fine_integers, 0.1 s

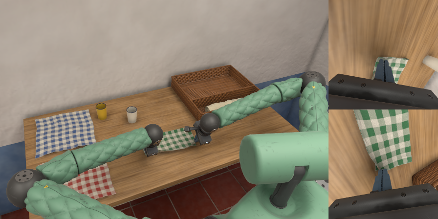R 631 -187 33, 41 -6 -91, 90 -16 42, 1. L 685 72 30, 41 -6 -91, 90 -13 42, 2. Base. Camera -130 466 1019, 67 -40 -63, -48 -87 4
63086,-18698,3311,21338,17980,3989,74,68461,7151,3024,21068,18228,3978,159,0,0,0

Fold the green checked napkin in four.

63037,-18735,3262,21344,17958,4106,1974,68495,7193,2984,21063,18219,3995,1959,-1,1,1
